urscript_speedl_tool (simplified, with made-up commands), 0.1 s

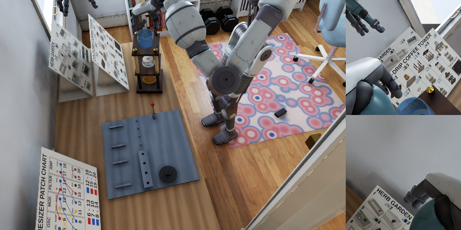R -441 699 1150, 0 100 0, -91 0 -41, 119, tips 21 -14 152, 30 130 154, 6 130 155. L -140 782 1107, -2 100 1, 99 2 -16, 54, tips 21 -7 153, 21 -107 154, 9 -54 93. Base. Camera 1162, 0 80 60, 100 1 0

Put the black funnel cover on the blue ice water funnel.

right: speedl(in_tool([0.000, 0.000, 0.000, 0.00, 0.00, 0.00]), a=5)
right: rq_move(0)
right: set_thumb([0.000, 0.000, 0.000])
right: set_index([0.000, 0.000, 0.000])
right: set_middle([0.000, 0.000, 0.000])
left: speedl(in_tool([-0.129, 0.045, -0.020, 0.03, -0.01, -0.30]), a=5)
left: rq_move(169)
left: set_thumb([0.010, -0.036, -0.060])
left: set_index([0.014, 0.032, -0.058])
left: set_middle([0.000, 0.000, 0.000])
set_base([0.000, 0.000, 0.00])
